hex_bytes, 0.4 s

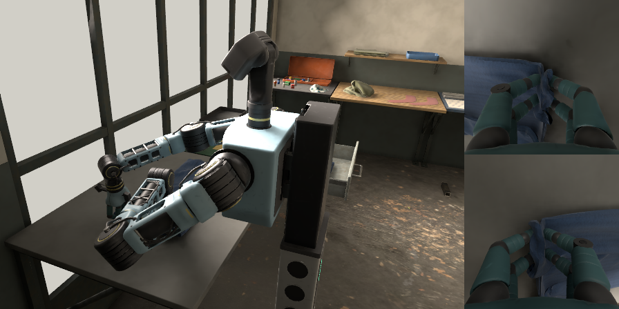R -375 739 1089, 6 99 16, 38 -17 91, 3, tips 19 -11 128, 19 8 127, -19 10 128, -19 -8 128. L -193 739 1018, 7 98 16, -34 17 -92, 1, tips 18 10 128, 19 -7 127, -19 -9 128, -19 10 128. Base. Camera 1512, 1 40 91, 100 -3 0

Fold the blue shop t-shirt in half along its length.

80984D6EC7EA7F17F9FFF8008008008008008008008008008008008007FB7AB6E97F57F7802FFF800800800800800800800800800800800800800800800
